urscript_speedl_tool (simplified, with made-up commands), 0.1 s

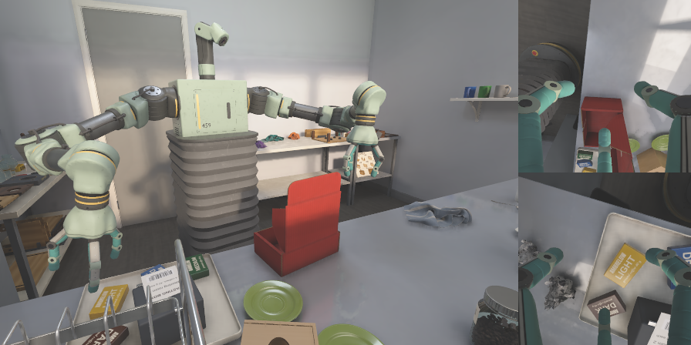R -383 347 486, -22 97 -3, 96 23 16, 115, tips 0 -66 147, 56 32 147, -57 33 146. L 322 235 824, -8 100 -3, 90 6 -43, 85, tips 0 50 147, 44 -25 146, -43 -25 147. Base. Camera 1238, -1 27 96, 100 2 0

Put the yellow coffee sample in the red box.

right: speedl(in_tool([-0.008, 0.029, 0.099, 0.00, 0.00, 0.00]), a=5)
right: rq_move(48)
right: set_thumb([0.000, 0.000, 0.000])
right: set_index([0.000, 0.000, 0.000])
right: set_middle([0.000, 0.000, 0.000])
left: speedl(in_tool([0.000, 0.000, 0.000, 0.00, 0.00, 0.00]), a=5)
left: rq_move(103)
left: set_thumb([0.000, 0.000, 0.000])
left: set_index([0.000, 0.000, 0.000])
left: set_middle([0.000, 0.000, 0.000])
set_base([0.000, 0.000, 0.00])
